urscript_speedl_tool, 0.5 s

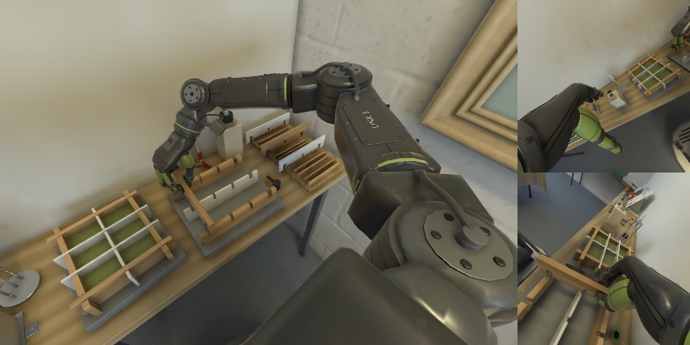R -191 451 372, 5 99 -11, -78 -3 -63, 7, tips 15 31 124, 24 53 125, 7 53 125, -10 43 56, -22 42 51. L -346 164 -77, 0 100 0, 66 0 -75, 96, tips 15 12 123, 21 -106 124, 4 -106 125, -13 -107 122, -28 -104 102. Base. Head -41 47. Camera 1340, 0 73 68, 100 0 0

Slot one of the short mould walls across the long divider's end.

speedl(in_tool([-0.001, 0.002, 0.003, -0.05, 0.07, -0.02]), a=5) # right
rq_move(255) # right
set_thumb([0.000, 0.000, 0.000]) # right
set_index([0.000, 0.000, 0.000]) # right
set_middle([0.000, 0.000, 0.000]) # right
set_ring([0.000, 0.000, 0.000]) # right
set_little([0.000, 0.000, 0.000]) # right
speedl(in_tool([0.000, 0.000, 0.000, 0.00, 0.00, 0.00]), a=5) # left
rq_move(0) # left
set_thumb([0.000, 0.000, 0.000]) # left
set_index([0.000, 0.000, 0.000]) # left
set_middle([0.000, 0.000, 0.000]) # left
set_ring([0.000, 0.000, 0.000]) # left
set_little([0.000, 0.000, 0.000]) # left
set_base([0.000, 0.000, 0.000])
set_head([0.00, 0.00])
